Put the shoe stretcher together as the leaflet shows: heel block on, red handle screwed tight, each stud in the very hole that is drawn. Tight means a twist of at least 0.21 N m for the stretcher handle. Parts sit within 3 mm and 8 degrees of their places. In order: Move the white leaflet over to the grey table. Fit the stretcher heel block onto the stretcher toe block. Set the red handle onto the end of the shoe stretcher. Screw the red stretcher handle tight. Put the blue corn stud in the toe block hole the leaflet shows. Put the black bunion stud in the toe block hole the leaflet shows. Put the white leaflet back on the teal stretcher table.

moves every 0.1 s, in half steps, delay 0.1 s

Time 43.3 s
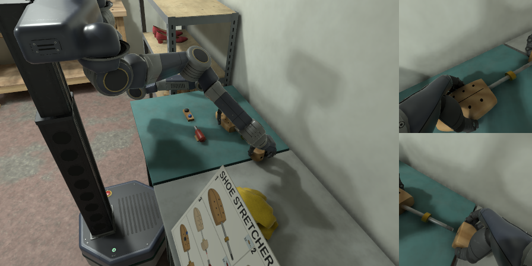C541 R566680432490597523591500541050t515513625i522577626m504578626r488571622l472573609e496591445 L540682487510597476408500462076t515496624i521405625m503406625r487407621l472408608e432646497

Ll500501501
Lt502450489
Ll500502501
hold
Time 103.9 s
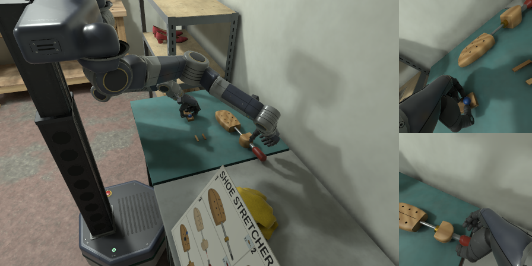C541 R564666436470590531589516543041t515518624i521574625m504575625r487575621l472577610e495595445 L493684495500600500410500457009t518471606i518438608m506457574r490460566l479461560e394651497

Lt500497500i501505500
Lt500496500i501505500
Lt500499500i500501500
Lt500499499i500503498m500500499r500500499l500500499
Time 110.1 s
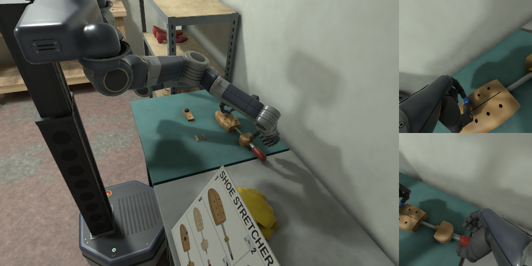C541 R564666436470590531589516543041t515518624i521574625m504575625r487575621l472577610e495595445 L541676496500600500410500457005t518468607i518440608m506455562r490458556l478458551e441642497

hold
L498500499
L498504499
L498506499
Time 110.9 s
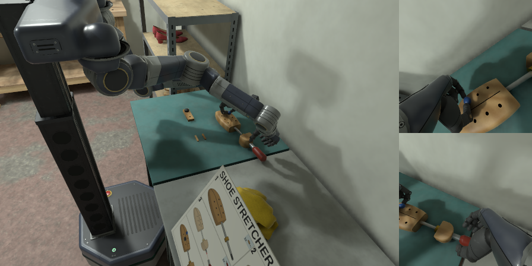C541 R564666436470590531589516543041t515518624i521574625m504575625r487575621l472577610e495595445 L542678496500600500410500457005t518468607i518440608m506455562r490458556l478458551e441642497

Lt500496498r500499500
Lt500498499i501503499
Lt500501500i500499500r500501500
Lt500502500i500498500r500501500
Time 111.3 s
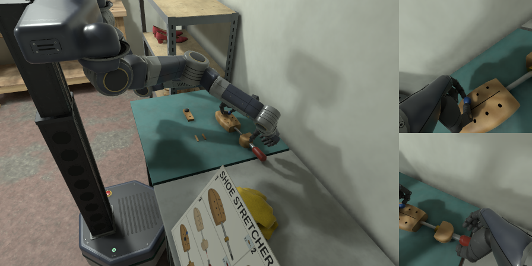C541 R564666436470590531589516543041t515518624i521574625m504575625r487575621l472577610e495595445 L542678496500600500410500457005t517468607i518440609m506455562r490457556l478458551e441642497

Lt500504500i499497500
Lt500505501i499496499
Lt500509500i499490499m500501504r500501502l500501501
Lt498512501i498485499m500501506r500501506l501502505
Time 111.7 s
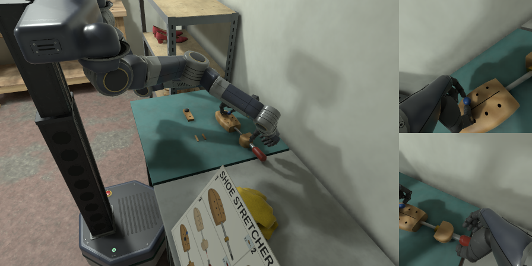C541 R564666436470590531589516543041t515518624i521574625m504575625r487575621l472577610e495595445 L542678496500600500410500457014t517474607i517435608m506455563r490458556l478458551e441642497

Lt498510501r500501505l500501504
Lt498506500i499493500m500500506l501502504
Lm500500506r500500502l501502503
Lt500500499r500500502l501501503
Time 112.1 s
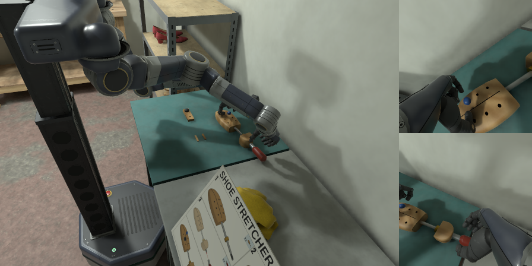C541 R564666436470590531589516543041t515518624i521574625m504575625r487575621l472577610e495595445 L542678496500600500410500457029t515484607i516423608m506456572r490460562l479461557e441642497

Lr500500502
Lm500500501r500500502
L497498501r500500502l500500502
L495476502r500500502
L488448502
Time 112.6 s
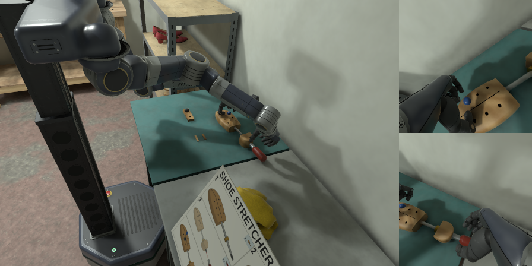C541 R564666436470590531589516543041t515518624i521574625m504575625r487575621l472577610e495595445 L541678496500600500410500457029t516483607i516423608m506456574r490460565l479461559e441642497

L460452508r500500501
L422476517
L401496521
L396504523501498503500
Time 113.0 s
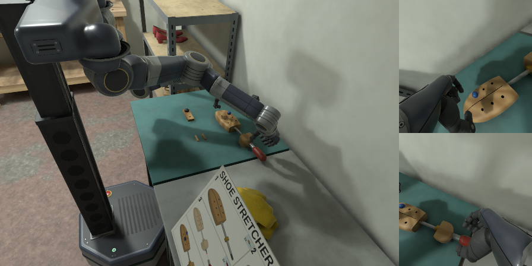C541 R564666436469590531589516543041t515518624i521574625m504575625r487575621l472577610e495595445 L530669498501600500410501457029t516483607i516423608m506456574r490460566l479461560e430647498

L396506523
L397508522
L397514522
L399520522
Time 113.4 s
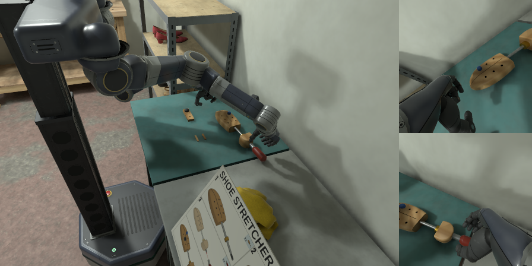C541 R564666436469590531589516543041t515518624i521574625m504575625r487575621l472577610e495595445 L505671504500600500410500456029t516483607i516423608m506456574r490460566l479461560e409651497

L413526519
L432530514
L458522507
L484510502
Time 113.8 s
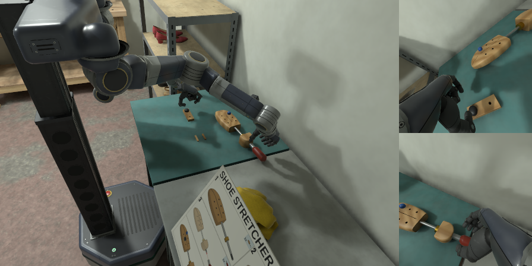C541 R564665436470590531589516543041t515518624i521574625m504575625r487575621l472577610e495595445 L490677507500600500410500456029t516483607i516423608m506456574r490460566l479461560e392651496

hold
hold
L496514500t500499500i500502500
L494530500t500497499
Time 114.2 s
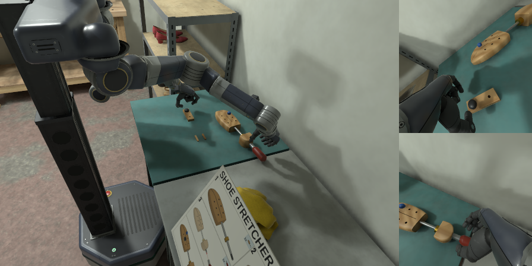C541 R564666436470590531589516543041t515518624i521574625m504575625r487575621l472577610e495595445 L490679507499600500410500456029t516483607i516423608m506456574r490460566l479461560e391650496

L494532500t501492498i501507498m500500498r500500498l500499498
L496526500t501497499i500502499m500500501r499500500l500500499
L498514499499500497500t501494499i501506498m500500498r500500498l500500498
Lt500502501i499498501m500500502r500500501l500500501
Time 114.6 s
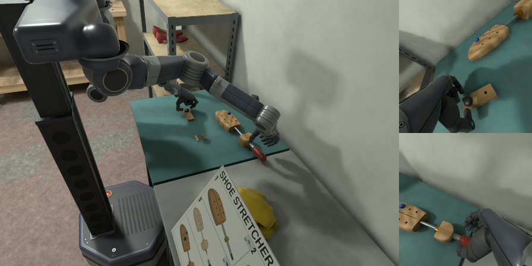C541 R564666436470590531589516543041t515518624i521574625m504575625r487575621l472577610e495595445 L489684507500600500410500456021t516478606i517428606m506456573r490460565l479461559e388650495

L498498499500500500500i500499501
hold
Lt500502500
L498500499t501496500i500504500
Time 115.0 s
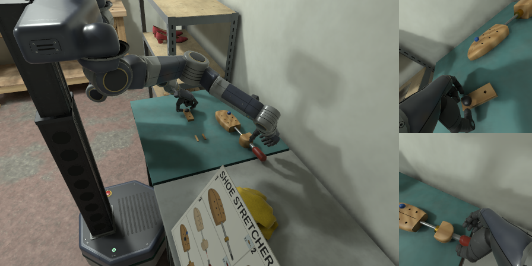C541 R564665436470590531589516543041t515518624i521574625m504575625r487575621l472577610e495595445 L489684507500600500410500456023t516480606i517427607m506456575r490460566l478461559e388650495

Lt501495500
Li501505500
Li500504500
Lt500498500i500504501
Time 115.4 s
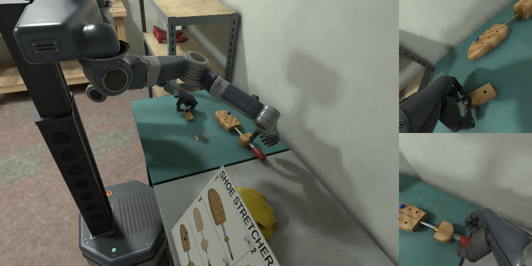C541 R564665436470590531589516543041t515518624i521574625m504575625r487575621l472577610e495595445 L489684507500600500410500456016t517475606i517432607m506456575r490459566l478461559e388650495

Li500504501
Lt500498500i500505500
Lt501497500i501505500
Lt501497500i501506500
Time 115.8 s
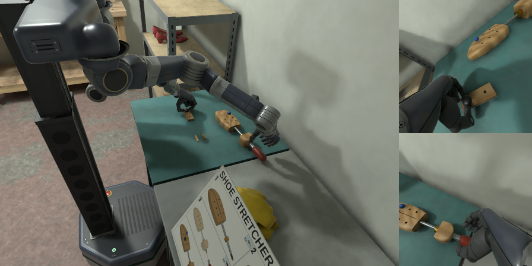C541 R564666436470590531589516543041t515518624i521574625m504575625r487575621l472577610e495595445 L489684507500600500410500456011t517472607i518437608m506456575r490459566l478461559e388650495

Lt500498500i500500499
Li500502498m500500499
Lt500497498i501504497m500500497r500500498l501500498
Lt500495497i501507497r500500497
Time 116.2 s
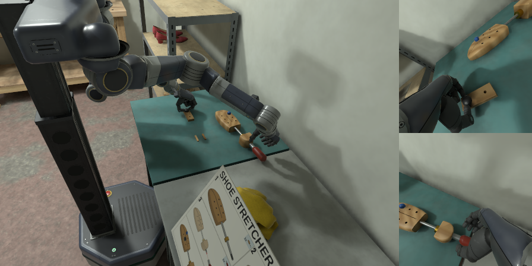C541 R564665436470590531589516543041t515518624i521574625m504575625r487575621l472577610e495595445 L489684507500600500410500456010t517471607i518437607m506456574r490459565l479461559e388650495

Lm500500497l501500497
Lt500495498i501508498m500500497r500500497
Lm500500497r500500497l501500498
Li501508497m500500497l500500498
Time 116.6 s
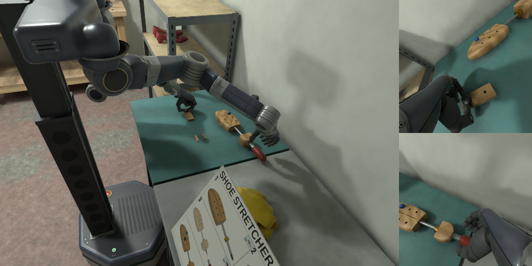C541 R564665436470590531589516543041t515518624i521574625m504575625r487575621l472577610e495595445 L489684507500600500410500456009t517470606i518437608m506456570r490460562l479461556e388650495

Lm500500497r500500497l500500498
hold
Lm500500497r500499497l500499498
hold
Lm500500497r500499498l500499498
hold
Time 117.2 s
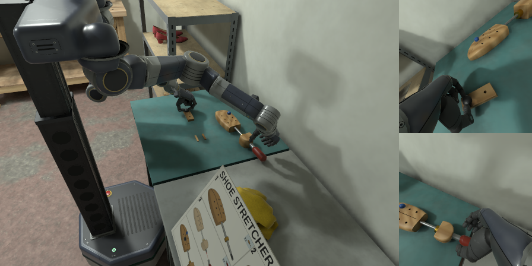C541 R564666436470590531589516543041t515518624i521574625m504575625r487575621l472577610e495595445 L489684507500600500410500456009t517470607i518437608m506456564r490459557l479459552e388650495

L498498499m500499498r499499498l500499498
L498494499
L500486500
L500480500
L498478499
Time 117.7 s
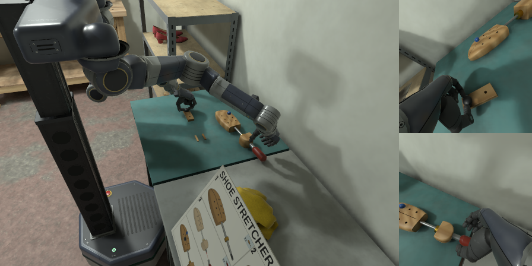C541 R564666436470590531589516543041t515518624i521574625m504575625r487575621l472577610e495595445 L489682507500600500410500456009t517471607i518437608m506455563r490458556l478459551e389650495

L498474499
L503468497
L520452488
L540444479
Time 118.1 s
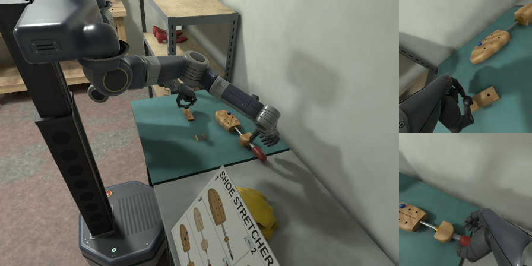C541 R564665436470590531589516543041t515518624i521574625m504575625r487575621l472577610e495595445 L491674506500600500410500456009t517470607i518437608m506455563r490458556l478459551e394651496

L564458469
L581480459
L587492455
L587498455
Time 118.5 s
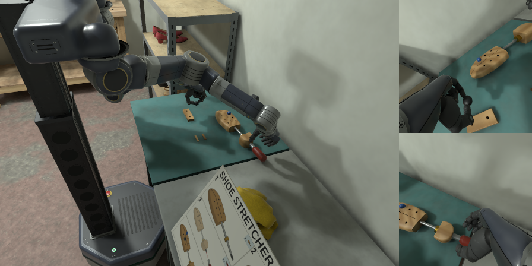C541 R564666436470590531589516543041t515518624i521574625m504575625r487575621l472577610e495595445 L508669498500600500410500456009t517470607i518437608m506455563r490458556l478459551e414651498

L587500455
L586500457501502498500
L577506462
L567516466
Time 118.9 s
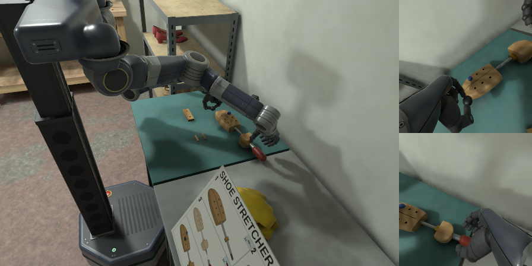C541 R564666436470590531589516543041t515518624i521574625m504575625r487575621l472577610e495595445 L527669488499600501410500457009t517470607i518437608m506455563r490458556l478459551e432646496

L549524474
L530526484
L514516493
hold
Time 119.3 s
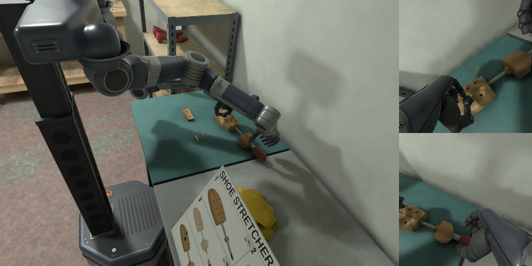C541 R564666436470590531589516543041t515518624i521574625m504575625r487575621l472577610e495595445 L536674484500600500410500457009t517470607i518437608m506455563r490458556l478459551e438643495

hold
hold
hold
hold
L497502503
